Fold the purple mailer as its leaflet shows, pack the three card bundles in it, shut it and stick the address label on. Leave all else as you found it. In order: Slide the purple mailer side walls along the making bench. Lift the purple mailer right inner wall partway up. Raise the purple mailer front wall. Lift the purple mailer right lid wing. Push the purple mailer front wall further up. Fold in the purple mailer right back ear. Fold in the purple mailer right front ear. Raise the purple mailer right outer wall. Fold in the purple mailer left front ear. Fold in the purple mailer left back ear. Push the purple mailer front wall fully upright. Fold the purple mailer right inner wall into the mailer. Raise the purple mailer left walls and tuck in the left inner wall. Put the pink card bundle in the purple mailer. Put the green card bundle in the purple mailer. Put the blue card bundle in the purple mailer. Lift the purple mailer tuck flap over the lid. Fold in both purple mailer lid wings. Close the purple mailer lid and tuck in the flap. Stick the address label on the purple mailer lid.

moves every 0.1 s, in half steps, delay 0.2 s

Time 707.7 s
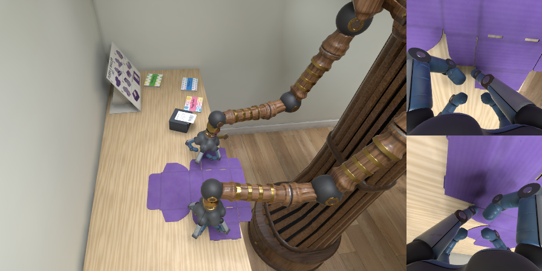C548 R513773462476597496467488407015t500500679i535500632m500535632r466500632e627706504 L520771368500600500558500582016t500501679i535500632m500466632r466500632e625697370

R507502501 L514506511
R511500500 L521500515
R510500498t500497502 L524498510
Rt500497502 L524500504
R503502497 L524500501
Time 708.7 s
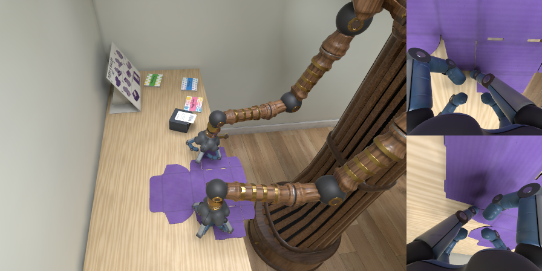C548 R513773463476597496466488407014t500501678i535500632m500535632r466500632e628707504 L526773370500600500558500582014t500499678i535500632m500466632r466500632e631700372

Rt500497502
hold
R503500500 L501494501t500502501
R503494500t500496502 L501482501
R503488500 L501470501
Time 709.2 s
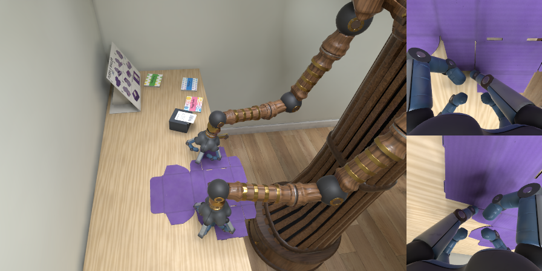C548 R513773462476597496466488407015t500500678i535500632m500535632r466500632e627707504 L528773370500600500558500582014t500499678i535500632m500466632r466500632e632701372

R501486501t500499501 L503460506500504503500t500499500
R501484501t500502499 L504460515500510506500
R506482503t500503499 L503476531500520511500t500499499
R507480504499500501500t500502499 L505494544500528514500t500501500
R509478506496500501500 L505500547500532517500t500501500
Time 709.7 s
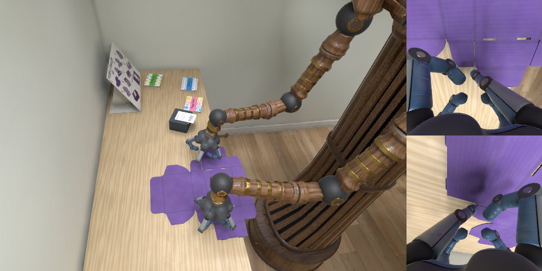C548 R513770462476597496466488407017t500498680i535500632m500535632r466500632e627707504 L528765372496600500562502578015t500500679i535500632m500466632r466500632e634702372

R511480505496498501500 L505500547502532518500
R516482510496498501500 L505500547502530518500
R521486515493498502500 L505500547500530517500
R529492519490498504500 L505500547500532517500
R533496521489498506500 L504498545502532518500
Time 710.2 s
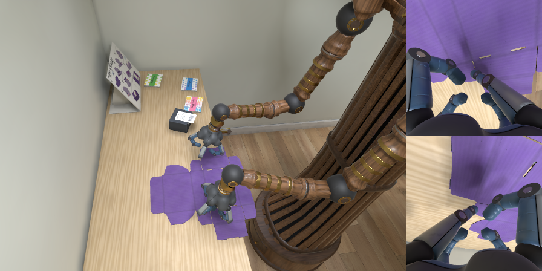C548 R517765464475596492468484407015t500500679i535500632m500535632r466500632e632708504 L528765385481598504581513557015t500501679i535500632m500466632r466500632e644706376

R537498522489498506500 L504498545502530518500
R537498522486498506500 L504500545502530518500
R537500522486498506500 L504500545502530518500
R536502523489498506500 L506500545502530518500
R536504523489496506500 L504498545502530518500
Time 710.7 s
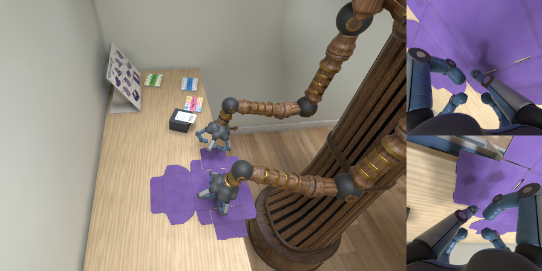C548 R527764470469593479471470409015t500500679i535500632m500535632r466500632e651710499 L528765400467593514592529528015t500501679i535500632m500466632r466500632e655709381

R537504522487496504500 L504500545502532518500
R537504519487498504500 L502500544502532518500
R537506519487498504500 L505500544502530516500
R538508518486496506500 L505498544500530517500
R538508518487496507500 L504500545502530518500
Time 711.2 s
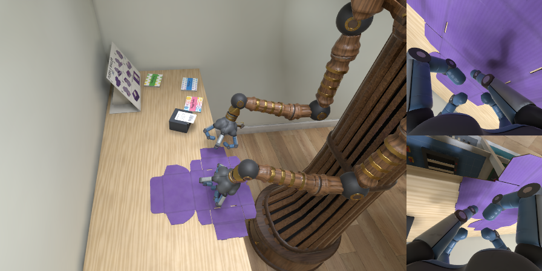C548 R535765475466588468475459412015t500500679i535500632m500535632r466500632e662710495 L529765411458587525591542503015t500501679i535500632m500466632r466500632e661710383

R538510518489498506500 L504500545503530517500
R540512516487498504500 L502500544502532518500
R537512516486496506500 L502500544502532518500
R536514515486496506500 L504500545503530517500
R533516515489498506500 L502498544502530518500
